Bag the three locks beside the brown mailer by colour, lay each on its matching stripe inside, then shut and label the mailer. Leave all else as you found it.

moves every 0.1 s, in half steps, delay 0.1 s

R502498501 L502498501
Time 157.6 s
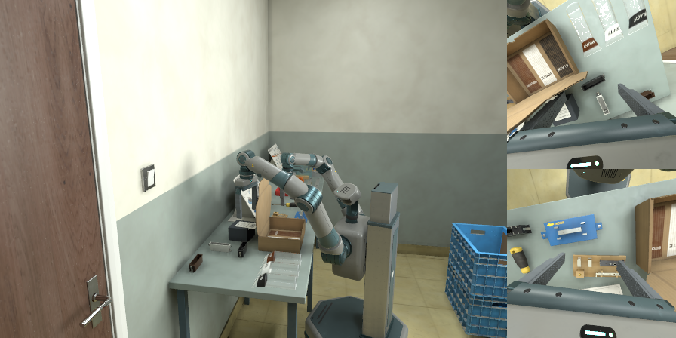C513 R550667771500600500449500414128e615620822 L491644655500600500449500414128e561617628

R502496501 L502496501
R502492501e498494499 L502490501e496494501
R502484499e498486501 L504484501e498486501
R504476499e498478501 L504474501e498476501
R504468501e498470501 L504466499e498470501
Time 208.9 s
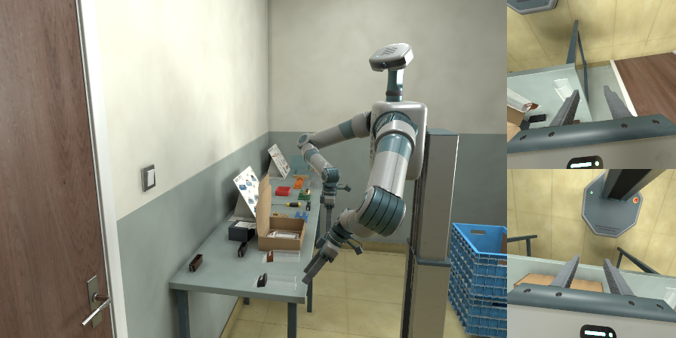C513 R590666660500600500478500403060e576573739 L546667547447584512478500402060e579575462

B518501500
B531501500
B541501500
B550501501
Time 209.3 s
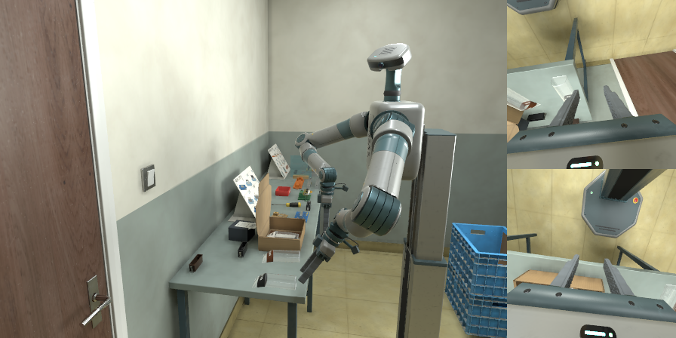C513 R585666661499600500478500403060e570573740 L541667548447584512478500402060e573575463

B554502501
B553502501
R506498500 B549502500
B541501500
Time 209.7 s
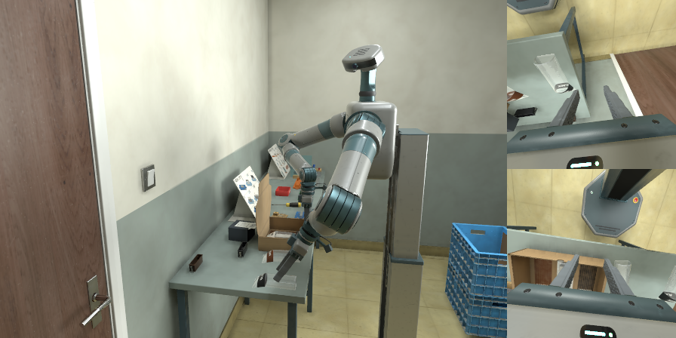C513 R562667665500600500478500402060e549573744 L518668552447584512478500402060e552575467

B531501500
B519500500
hold
hold
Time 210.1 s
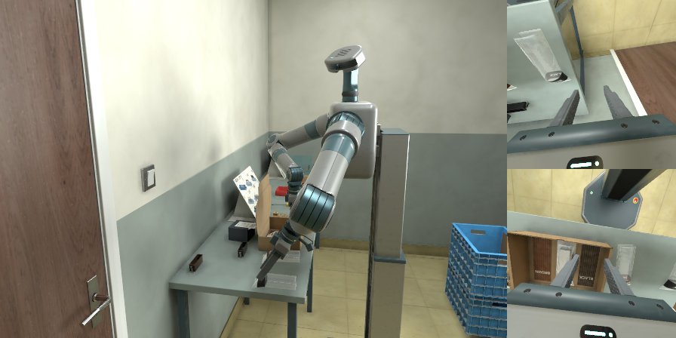C513 R549667667500600500478500402060e535573747 L505667555447584512478500402060e539575470

hold
hold
hold
hold
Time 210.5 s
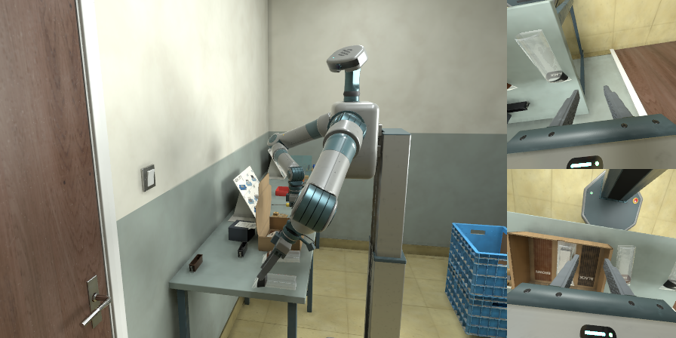C513 R550666667500600500478500402060e535573747 L506667555447584512478500402060e539575470

hold
hold
hold
hold
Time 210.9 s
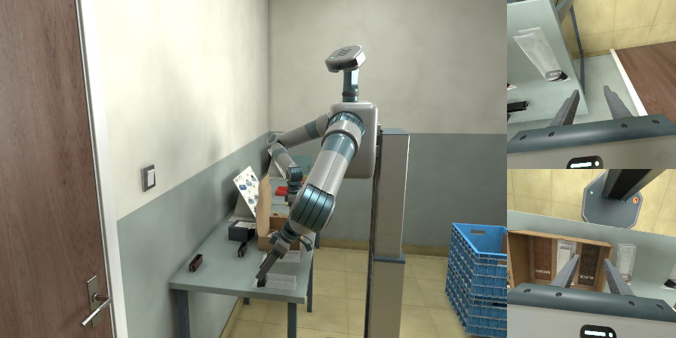C513 R549666668500600500478500402060e535573747 L505667555447584512478500402060e539575470

hold
hold
L492494538500520500500
L483490575499540498500
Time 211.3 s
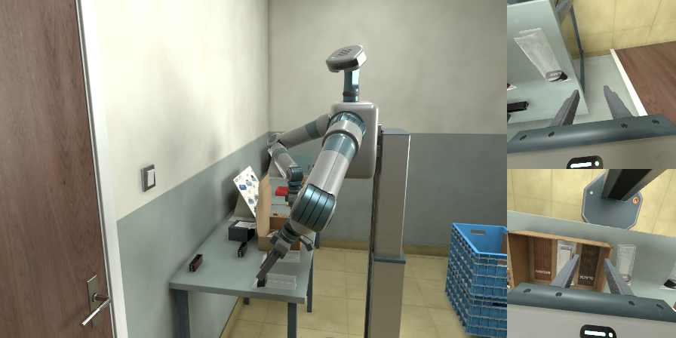C513 R549666668500600500478500402060e535573747 L505667555447584512478500402060e539575470

L471484616499562498500
L466484636498574499500e425508545
L464484649498580499500e410506558
L465488653498582499500e397500570
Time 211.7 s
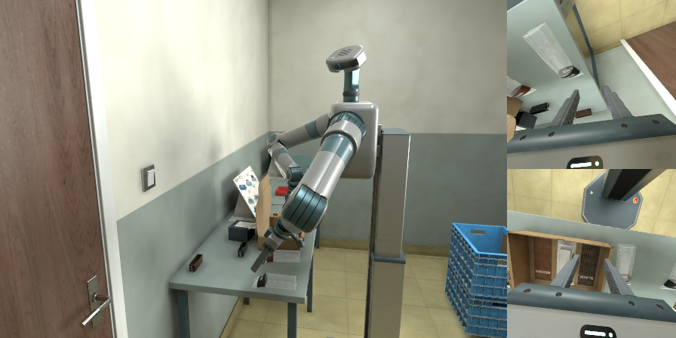C513 R549666668500600500478500402060e535573747 L501666570453585526452500412060e532577474

L467492652499582498500e389492580
L468498650499584498500
L468504648499584498500
L468510648498584499500
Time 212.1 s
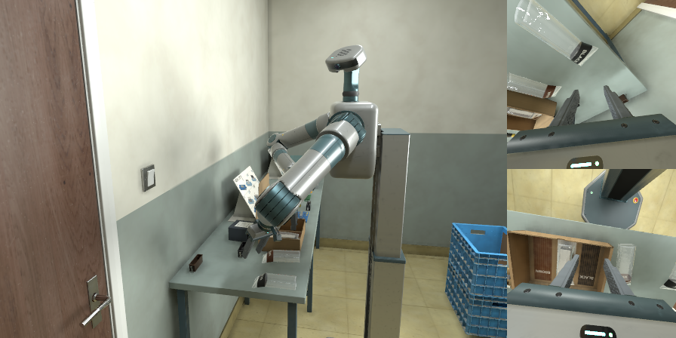C513 R549666668500600500478500402060e535573747 L495665595470585543417500444060e515576487

L464518651498580499500e361452658
L463526655498574499500e363442682
L461536654498566501500e376442706
L462542649498556501500e399446714
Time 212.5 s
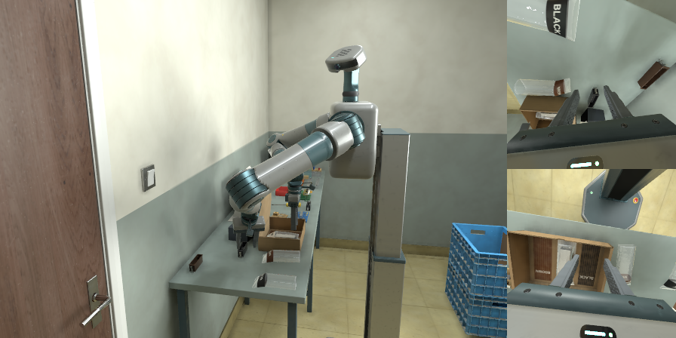C513 R549666668500600500478500402060e535573747 L490668619494586551401500487060e493570510

L464538628499544502500e429460689
L472530601499532502500e462490643
L483518561e486506578
Le497512536
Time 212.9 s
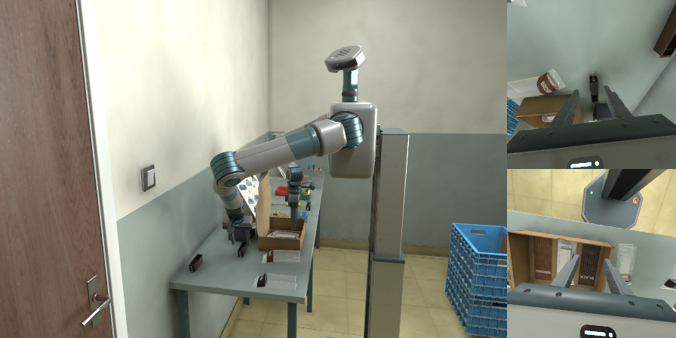C513 R549666668500600500478500402060e535573747 L483675642508586550401500515060e480563541

L500500506500502500500
hold
L502498499
hold
